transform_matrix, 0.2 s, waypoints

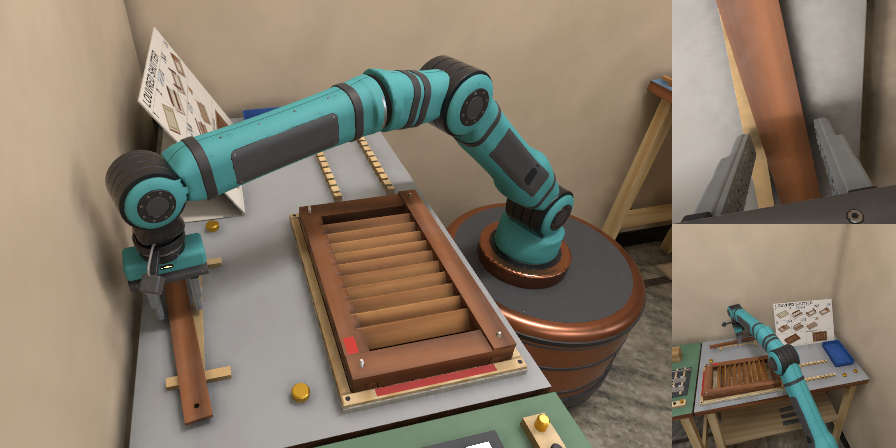R 949 414 26, 0 0 -100, 98 21 0, 48. Camera 793 966 607, -13 -77 -62, -99 16 2
matrix: -0.207 0.978 -0.002 0.949 0.978 0.207 -0.003 0.414 -0.003 -0.003 -1.000 0.026; gripper: 0.048

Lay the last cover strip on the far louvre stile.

matrix: -0.206 0.979 -0.001 0.950 0.979 0.206 -0.003 0.414 -0.003 -0.001 -1.000 0.023
